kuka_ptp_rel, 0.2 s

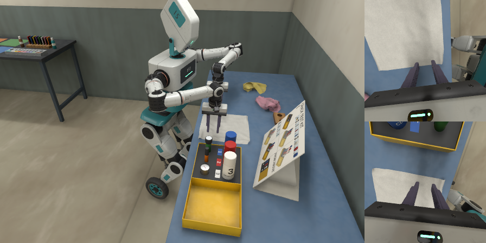R joints 108 55 -102 110 -77 88 -55, 425 -243 60, -2 4 -100, -95 -31 1, 42. L joints 104 16 -93 111 -78 83 22, 346 -5 60, 1 -5 -100, -95 -31 0, 42. Torso joints 278. Base. Camera 813 -1298 888, -40 72 -57, 88 48 -1

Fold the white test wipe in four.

R: PTP_REL {A1 -1.60, A2 -5.06, A3 0.57, A4 -7.84, A5 -0.05, A6 -0.07, A7 -2.76}
L: PTP_REL {A1 -0.78, A2 1.11, A3 -0.60, A4 -4.83, A5 -0.50, A6 0.97, A7 -5.49}
